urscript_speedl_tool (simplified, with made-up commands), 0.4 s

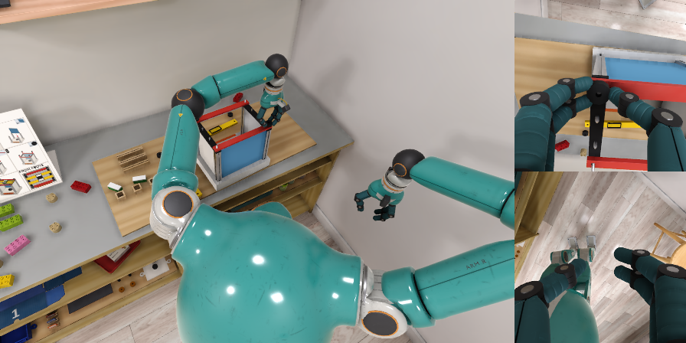R 399 736 433, 0 100 3, 93 1 -38, 31, tips 0 -25 145, 12 23 147, -12 23 147. L 101 740 798, 0 100 0, -81 0 -59, 16, tips 0 17 144, 12 -16 146, -12 -16 145. Base. Camera 1001, 6 79 61, 100 -8 0

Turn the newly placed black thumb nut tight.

right: speedl(in_tool([0.000, 0.000, 0.000, 0.00, 0.00, 0.00]), a=5)
right: rq_move(193)
right: set_thumb([0.000, 0.000, 0.000])
right: set_index([0.000, 0.000, 0.000])
right: set_middle([0.000, 0.000, 0.000])
left: speedl(in_tool([0.000, 0.000, 0.000, 0.00, 0.00, -0.21]), a=5)
left: rq_move(251)
left: set_thumb([0.000, 0.034, 0.016])
left: set_index([0.000, -0.032, 0.013])
left: set_middle([0.000, -0.027, 0.010])
set_base([0.000, 0.000, 0.000])
